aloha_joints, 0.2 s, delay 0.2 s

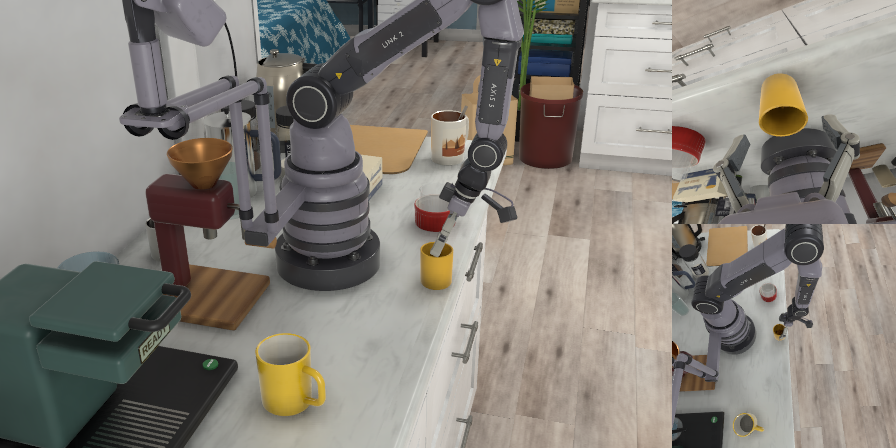R joints 3 48 136 -2 18 1, 224 -15 90, -37 1 -93, -3 -100 0, 82. Camera 451 -1235 776, -29 84 -46, 95 31 -4
[0.056, 0.842, 2.368, -0.042, 0.313, 0.015, 0.89]

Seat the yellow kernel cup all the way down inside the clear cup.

[0.057, 0.884, 2.378, -0.050, 0.260, 0.023, 0.89]
